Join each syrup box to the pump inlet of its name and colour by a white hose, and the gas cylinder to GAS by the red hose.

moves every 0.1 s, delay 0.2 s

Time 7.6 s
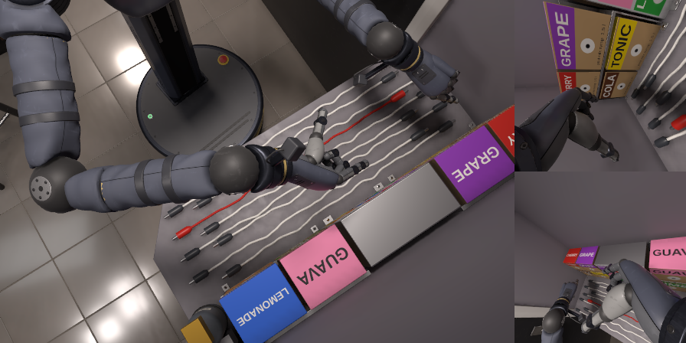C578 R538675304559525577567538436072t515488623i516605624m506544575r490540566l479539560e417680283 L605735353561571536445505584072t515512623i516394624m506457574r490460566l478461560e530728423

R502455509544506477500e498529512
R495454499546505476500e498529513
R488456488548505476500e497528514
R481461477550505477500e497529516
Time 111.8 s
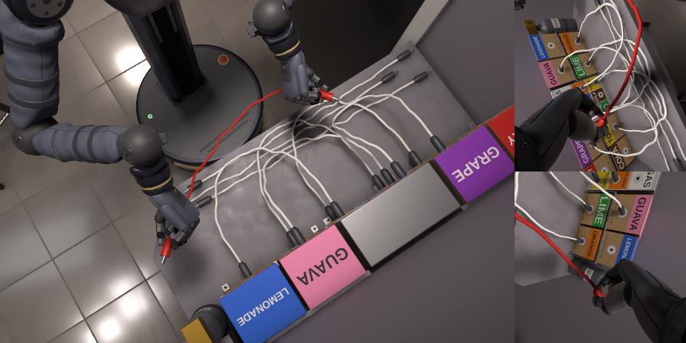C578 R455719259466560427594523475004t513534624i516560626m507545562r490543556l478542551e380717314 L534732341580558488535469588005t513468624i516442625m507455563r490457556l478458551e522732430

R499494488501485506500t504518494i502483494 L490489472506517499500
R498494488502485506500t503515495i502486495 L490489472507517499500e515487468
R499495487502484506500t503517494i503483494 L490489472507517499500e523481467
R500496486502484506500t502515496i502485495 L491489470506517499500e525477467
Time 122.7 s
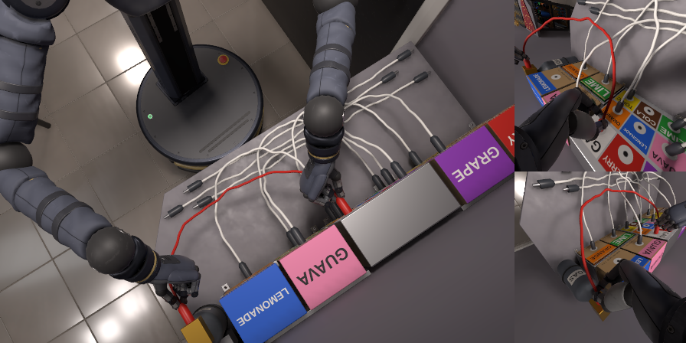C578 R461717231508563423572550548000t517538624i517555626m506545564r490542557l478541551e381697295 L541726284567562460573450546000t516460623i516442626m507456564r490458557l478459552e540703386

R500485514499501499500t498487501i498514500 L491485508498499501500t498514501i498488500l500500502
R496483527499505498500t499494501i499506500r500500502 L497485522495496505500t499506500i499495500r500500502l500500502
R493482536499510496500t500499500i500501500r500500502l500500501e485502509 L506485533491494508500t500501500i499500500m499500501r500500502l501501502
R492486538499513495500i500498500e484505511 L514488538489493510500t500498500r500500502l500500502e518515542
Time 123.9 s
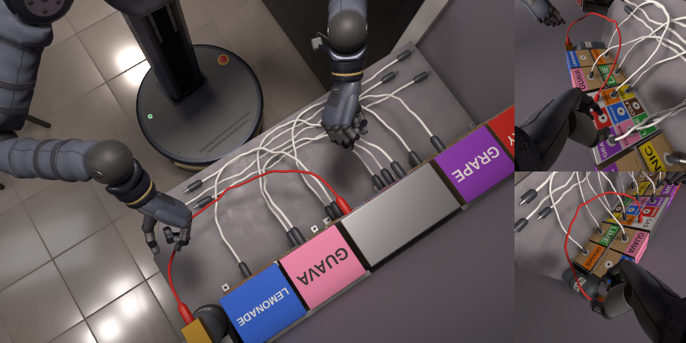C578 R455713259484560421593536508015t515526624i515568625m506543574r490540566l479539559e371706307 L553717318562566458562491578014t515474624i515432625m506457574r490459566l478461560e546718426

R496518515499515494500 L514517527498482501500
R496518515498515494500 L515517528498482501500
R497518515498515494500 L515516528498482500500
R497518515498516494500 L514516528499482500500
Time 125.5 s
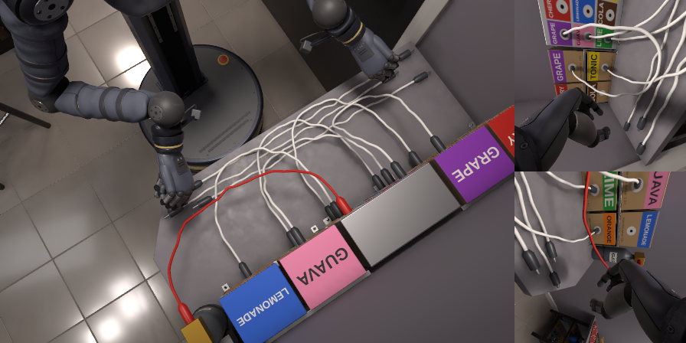C578 R446746285445568452565499424015t515526624i515568625m506543574r490540566l479539559e383733348 L579746370566570526460504591014t515474624i515432625m506457574r490459566l478461560e514733453

R503536498499505498500 L510536502500494500500
R504531495 L506532495
R503523494500500500500 L503524494500499500500
R502512496 L501512496
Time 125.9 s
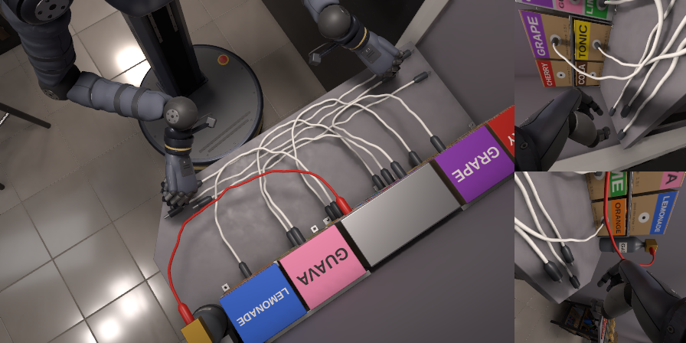C578 R447761287443571458554495416015t515526624i515568625m506543574r490540566l479539559e386734353 L584761375561571535446505584014t515474624i515432625m506457574r490459566l478461560e510734451

L500504499
hold
L500500501
hold
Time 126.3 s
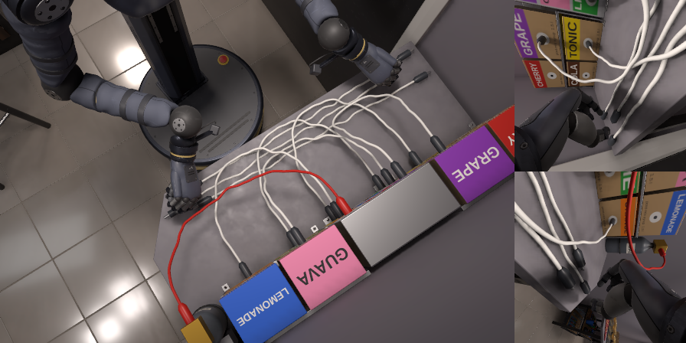C578 R448765285442570458554495416015t515526624i515568625m506543574r490540566l479539559e386734353 L585766373561571536446505584014t515474624i515432625m506457574r490459566l478461560e509734449

hold
R500500499 L501500499
Re499499496
R500500499
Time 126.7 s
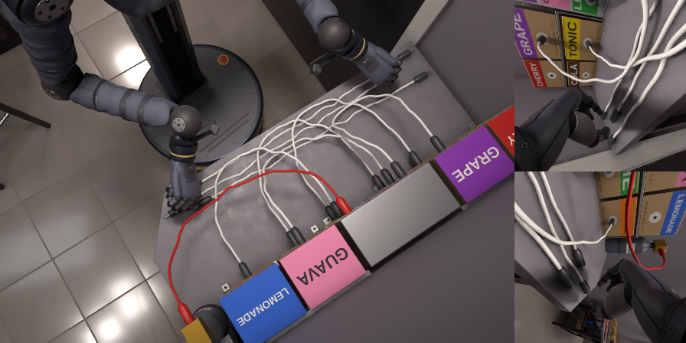C578 R448765285443570458554495416015t515526624i515568625m506543574r490540566l479539559e386734353 L585766373561571536446505584014t515474624i515432625m506457574r490459566l478461560e510734449

hold
hold
hold
R501504499 L500504499
R502508497 L501507497
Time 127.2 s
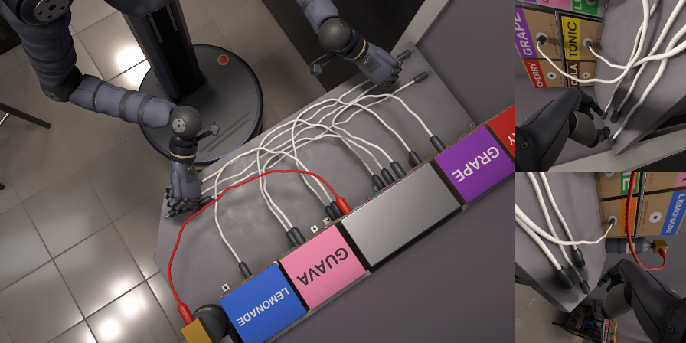C578 R448765285443570458554495416015t515526624i515568625m506543574r490540566l479539559e386734352 L585766373561571536446505584014t515474624i515432625m506457574r490459566l478461560e510734449

R504511496 L501510495499501499500
R504513495 L501513495
R503515496 L501515497
R502515498500500499500 L501514498
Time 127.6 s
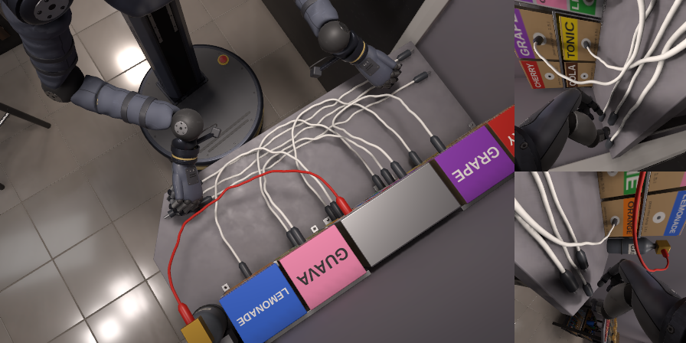C578 R449769284442570458554495416015t515526624i515568625m506543574r490540566l479539559e388734351 L586769372562571535446506584014t515474624i515432625m506457574r490459566l478461560e509735448

R501512500 L500511499
R500508500 L500507500
R500505500 L500505501
Lt503500501
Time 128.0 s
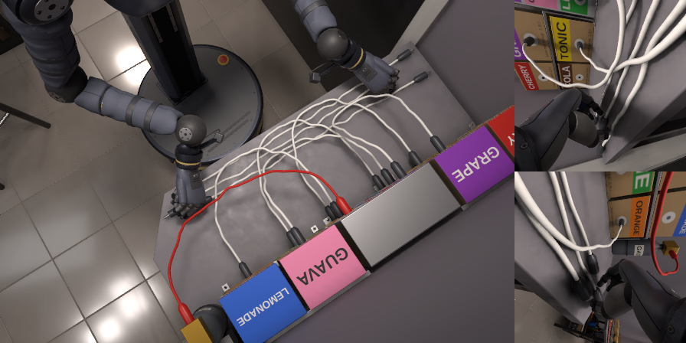C578 R449774283443571458554494416014t513526624i515568625m506543574r490540566l479539559e389735352 L586774371562570534446506584014t513474624i515432625m506457574r490459566l478461560e508735447

Rt504500501 Lt504501501
Rt504506500i501494499r500500499 Lt505501501
Rt504515497i502485496m500500497r500500497l500501498 Lt504497501i500504500
Rt506524493i504476492l501500497 Lt503495500i500505500
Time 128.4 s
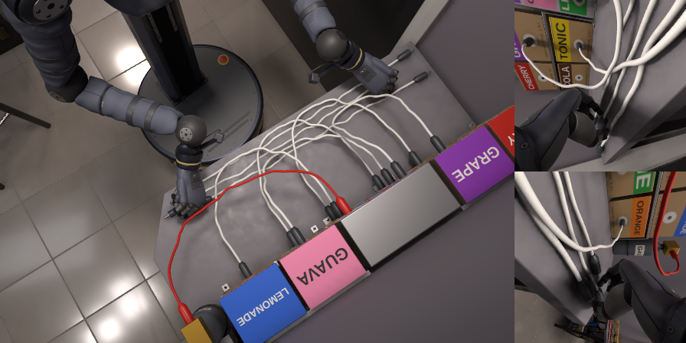C578 R450775283443571458554494416013t512527624i515567625m506543574r490540566l479539559e389735352 L585774371562570535446506584014t512473624i515432625m506457574r490459566l478461560e508735446

Rt505523492i503478492m500500497r500500497l501501497 Lt503495500i500505500
Ri503480492m500500497r500500497l501501497 L502504501t503493500i500505500
Rm500500497 Li501505500
Ri504480492m500500497r500500497l500500498 Lt503494500i501506500
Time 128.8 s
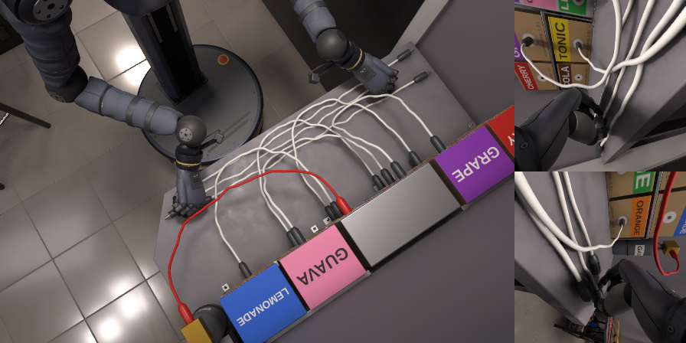C578 R450775283443571458554494416003t513534623i516560624m506543570r491540562l479540556e389735352 L586775371562571535446506584008t512470625i515437626m506457574r490459566l478461560e508735447

Rm500500497r500500497l500500498 Lt503496499i500503499
Lt504487496i502512496m500500499r500500499l500500499
Rm500500497r499501497l500501498 Lt505478492i504521492m501500497r500500497l501500497
Lt506472489i505526489
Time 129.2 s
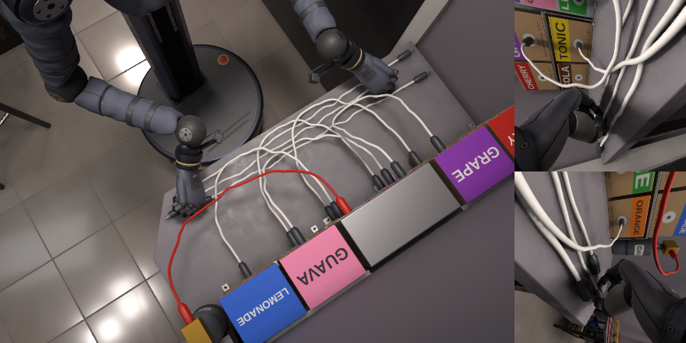C578 R449774282443571458554493416003t513534623i518560624m506543566r491540559l479540553e389735351 L586775371562570534446506584005t512468625i515440626m506457574r490459565l478461560e508735447

R500502503 L499501501m500500497r500500497l501499497
R499492507m500501498r500501499l500501499 L495491504t504474490m500500497r500500497l501499497
R497479512502499501500 L492478508501501500500m500500497
R493465519501497501500t504516494i500483493r500501499l500501499 L486466514501503500500t504481494i503519493m500500497r500500497l500500498e502494522
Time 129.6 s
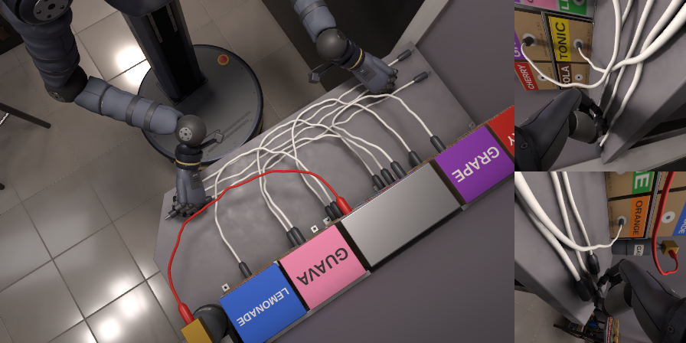C578 R449773284443571458554494416003t513534623i519560624m506544564r490541557l478541552e388735352 L585773372562571534446506584003t513467624i516440626m506456570r490459562l479460556e508735448

R490458526500495501500t504509498i499490497m500501499r500501499 L482459520502505500500t503487496i502512496m500500497l500500498
R491456529500493502500t503507498i499492497e480494505 L481456521503507499500t503486496i502513496m500500497r500499497l500500498
R496457528501491502500t502511497i501489497r500502499 L485456518504508499500t503483495i503516494m500500497l500499498
R514464521501488503500t501514495i502487495 L497457503504509499500t503481494i503519493m500500497l500499498
